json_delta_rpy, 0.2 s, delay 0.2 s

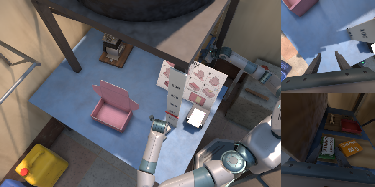R 793 -232 43, 73 30 -62, 39 -92 0, 57. L 419 399 138, 0 0 -100, 0 -100 0, 60. Base. Camera 126 636 1548, 39 -21 -89, -59 -80 -7

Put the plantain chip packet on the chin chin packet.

{"right": {"position": {"x": 0.9, "y": 1.7, "z": -1.6}, "rotation": {"roll": 0.0, "pitch": 0.5, "yaw": 0.0}, "grip": 0.68}, "left": {"position": {"x": 0.2, "y": 0.3, "z": -0.3}}}
